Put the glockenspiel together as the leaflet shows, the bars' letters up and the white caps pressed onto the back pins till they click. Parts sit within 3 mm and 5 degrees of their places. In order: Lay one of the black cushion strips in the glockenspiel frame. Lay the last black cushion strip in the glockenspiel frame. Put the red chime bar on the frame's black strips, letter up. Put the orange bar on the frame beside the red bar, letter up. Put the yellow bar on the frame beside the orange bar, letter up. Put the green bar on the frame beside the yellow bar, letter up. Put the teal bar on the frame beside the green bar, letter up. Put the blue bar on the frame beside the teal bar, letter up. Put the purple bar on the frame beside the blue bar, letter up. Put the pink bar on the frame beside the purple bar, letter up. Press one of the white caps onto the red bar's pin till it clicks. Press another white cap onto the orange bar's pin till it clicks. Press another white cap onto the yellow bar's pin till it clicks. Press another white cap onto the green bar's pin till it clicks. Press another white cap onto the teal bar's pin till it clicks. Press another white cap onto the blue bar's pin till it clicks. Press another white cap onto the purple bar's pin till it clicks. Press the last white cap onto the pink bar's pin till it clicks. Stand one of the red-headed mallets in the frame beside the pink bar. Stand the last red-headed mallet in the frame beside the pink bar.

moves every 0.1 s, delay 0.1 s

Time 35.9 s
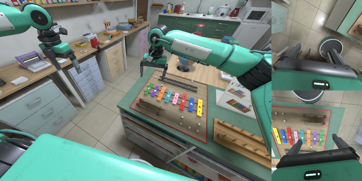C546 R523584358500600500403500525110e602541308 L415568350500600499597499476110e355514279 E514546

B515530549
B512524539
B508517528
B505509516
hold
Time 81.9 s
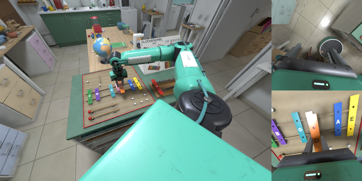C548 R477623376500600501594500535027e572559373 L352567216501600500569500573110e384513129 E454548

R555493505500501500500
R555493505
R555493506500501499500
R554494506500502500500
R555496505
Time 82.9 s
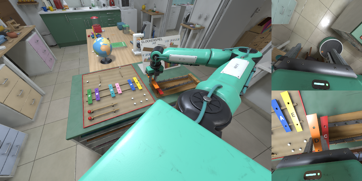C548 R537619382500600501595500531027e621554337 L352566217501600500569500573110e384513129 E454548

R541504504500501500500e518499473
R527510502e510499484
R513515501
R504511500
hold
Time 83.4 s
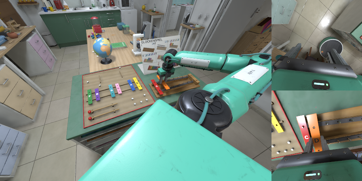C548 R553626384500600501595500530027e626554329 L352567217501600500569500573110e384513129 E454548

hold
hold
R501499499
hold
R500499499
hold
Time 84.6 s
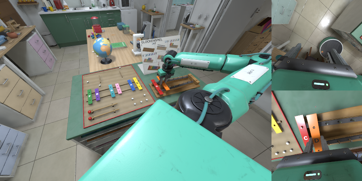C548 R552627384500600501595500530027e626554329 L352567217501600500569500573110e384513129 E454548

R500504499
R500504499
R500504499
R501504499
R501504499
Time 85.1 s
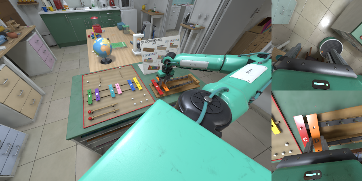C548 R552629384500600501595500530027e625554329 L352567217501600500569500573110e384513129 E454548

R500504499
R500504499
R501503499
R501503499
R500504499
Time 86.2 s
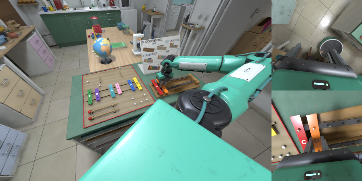C548 R552634384500600501595500530027e625554330 L352567217501600500569500573110e384513129 E454548

R500500499500500500510
R500500499500500500507
hold
hold
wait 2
R500487499
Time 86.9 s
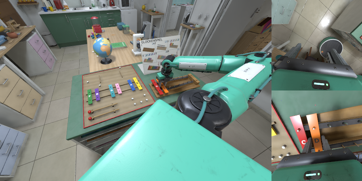C548 R552634384500600501595500530034e625554331 L352567217501600500569500573110e384513129 E454548

R499474500500500500512
R489468503
R476470506e490506517
R463482509500498499500
R453494513
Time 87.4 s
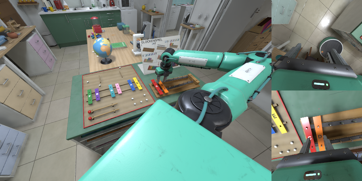C548 R545620386500600501595500530046e620555337 L352567217501600500569500573110e384513130 E454548

R449500514500498500500
R449501513500498500500
R451504513500498500500
R451507513500498501500
R457511511500498501500
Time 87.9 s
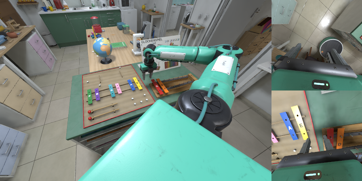C548 R517622393501600500594499535046e599557358 L352567217501600500569500573110e384513129 E454548

R464514509
R479517505501499500500
R491517502e487501508
R498510500
hold
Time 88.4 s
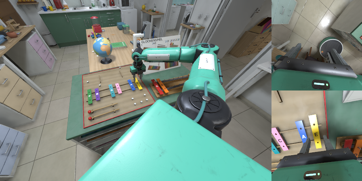C548 R503630397501600500593499536046e589558365 L352567216501600500569500573110e384513129 E454548

hold
hold
R500506500
R500514500
R501516499
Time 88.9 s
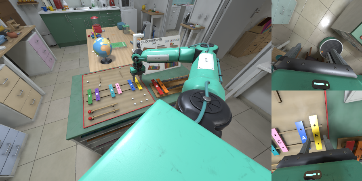C548 R503633397501600501593499536046e588559366 L352567217501600500569500573110e384513129 E454548

R501514499
R501511499500500501500
R501509499
R501507499
R500504499
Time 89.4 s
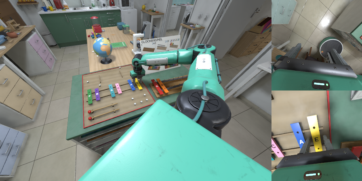C548 R503640397500600500593500536046e588560366 L352567217501600500569500573110e384513129 E454548

hold
hold
R501499500500500500460
R501499500500500500460
R500499499500500500460
R500500499500500500473
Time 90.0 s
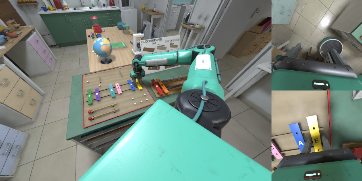C548 R503641397500600500593500536028e588561366 L352567217501600500569500573110e384513129 E454548

hold
hold
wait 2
R501488499
R502475499
R510466498
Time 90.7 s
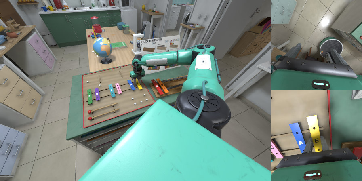C548 R503637397500600500593500536027e589560365 L352567217501600500569500573110e384513129 E454548

R521465496500501500500
R535471493
R545480492500501500500
R550487491500502500500
R550492491
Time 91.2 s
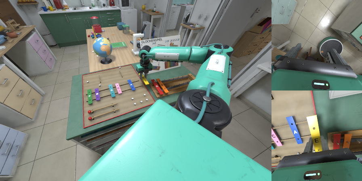C548 R520623394500600501594500535027e606556353 L352567217501600500569500573110e384513129 E454548

R552495490500502499500e534497466
R551497490e532499465
R551498491500502500500e529499463
R550499491e526498463
R546500491500501500500
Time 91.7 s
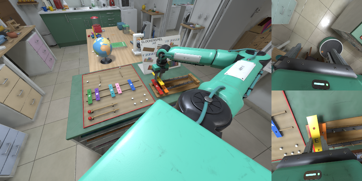C548 R548621390500600501595500531027e624554332 L352567217501600500569500573110e384513129 E454548

R538502493500502499500
R524508496
R512514498
R504510499
hold
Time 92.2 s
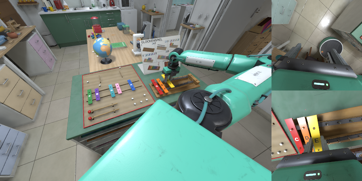C548 R563626387501600501595499530027e628553324 L352567217501600500569500573110e384513129 E454548

hold
hold
hold
hold
R500501499
R500503498500500501500
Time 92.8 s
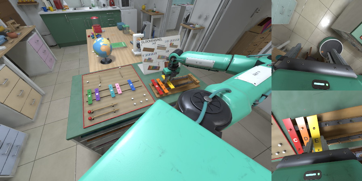C548 R563626387501600501595499530027e628553324 L352567217501600500569500573110e384513129 E454548

R501504498
R501504499
R500504499
R500504499
R500504499
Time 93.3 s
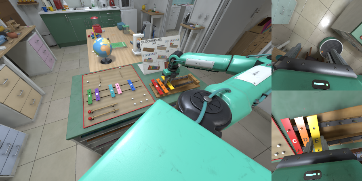C548 R563629387500600501595500530027e628553324 L352567217501600500569500573110e384513129 E454548

R500503499
R501503500
R501504500
R500504499
R500504499
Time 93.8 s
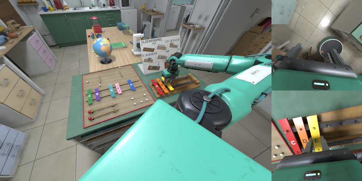C548 R563632387500600501595500530027e628553325 L352567217501600500569500573110e384513129 E454548

R500504499
R500503499
R501501499
hold
hold
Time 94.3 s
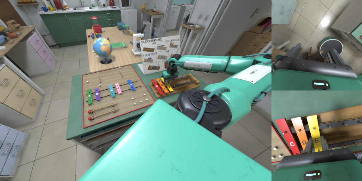C548 R563634387500600501595500530027e628552325 L352567217501600500569500573110e384513129 E454548

hold
R500500499500500500510
R500500499500500500507
hold
hold
hold
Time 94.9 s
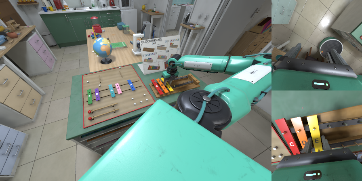C548 R563634387500600501595500530034e628552325 L352567217501600500569500573110e384513129 E454548

hold
R500487500e501504498
R499474499500500500512e503504494
R490468497e500502500
R479469495500499500500e496503508
R465479494
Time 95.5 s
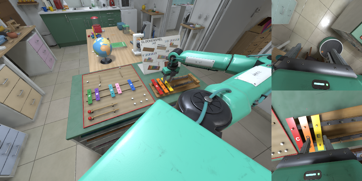C548 R558621386500600501595500530046e628554325 L352567217501600500569500573110e384513129 E454548

R454491492
R449496491
R449497490500499500500
R450497490
R451498490500499500500
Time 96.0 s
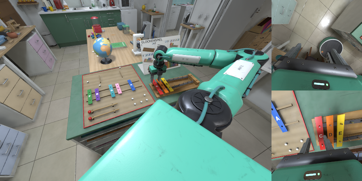C548 R531619381500600501595499531046e616555343 L352567217501600500569500573110e384513129 E454548

R449499491
R449500491
R450501491499499500500
R449501490
R450502490500499501500
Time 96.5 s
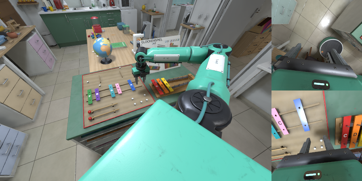C548 R503619377501600500595499533046e594557362 L352567217501600500569500573110e384513129 E454548

R450502490e453502526
R450502491e450499524
R450503491500499500500e448501521
R450503491e450506517
R450503491e449505514
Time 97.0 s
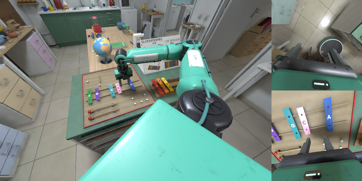C548 R474621372501600500594499534046e567559375 L352567217501600500569500573110e384513129 E454548

R451504490501499501500e449502511
R451503491e448504507
R449502491e447504505
R450504490500499500500
R450503491
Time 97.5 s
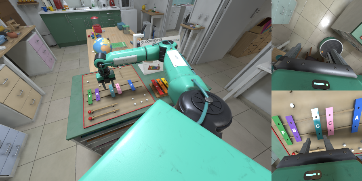C548 R446622367501600500593499536046e537559378 L352566216501600500569500573110e384513129 E454548

R450501492
R451503491500499501500
R453503491
R457505492
R465507494
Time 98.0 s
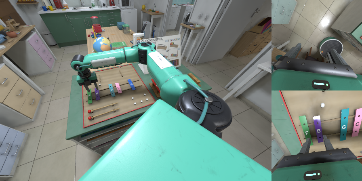C548 R419624362501600500593499537046e511561374 L353566216501600500569500573110e385513129 E454548

R478512497
R490515499
R498510500
R501503500
hold
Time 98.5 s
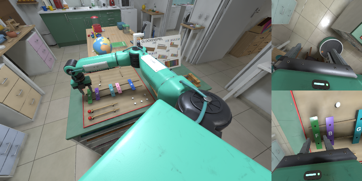C548 R412629361501600500593499537046e504564371 L353566216501600500569500572110e385513129 E454548

hold
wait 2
R502499500
R502499501
R502499501
hold
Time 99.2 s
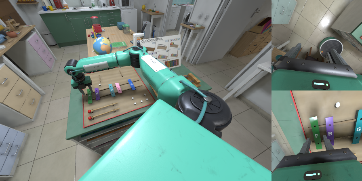C548 R412629361500600500593499537046e504564371 L353566216501600500569500573110e385513129 E454548

hold
R502506499
R502513499
R501515499
R501514499
R502512499
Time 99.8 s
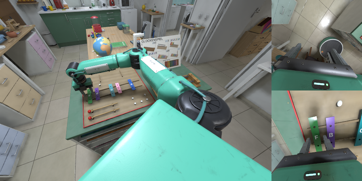C548 R412635361501600500593499537046e504568371 L353566216501600500569500573110e385513129 E454548

R502509500
R501506500
R501504500
hold
R501500500
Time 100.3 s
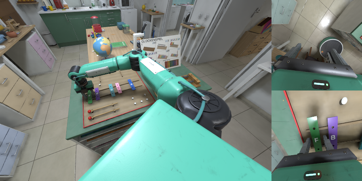C548 R413639361501600500593499537046e504569371 L353566216501600500569500573110e385513129 E454548

R501500500500500500460
R501499500500500500460
R501499500500500500460
R501499500500500501473
hold
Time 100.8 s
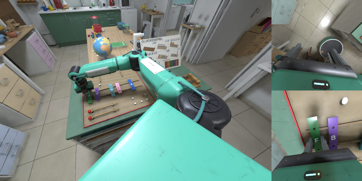C548 R412639361501600500593499537027e504569371 L353566216501600500569500573110e385513129 E454548

hold
hold
hold
R502486500
R504474501
R515468503
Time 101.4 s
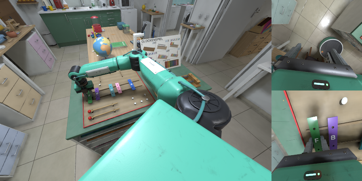C548 R413636361500600500593500537027e505567371 L353566216501600500569500573110e385513129 E454548

R529471504
R543480507
R552491509
R555495510500501499500
R555495510
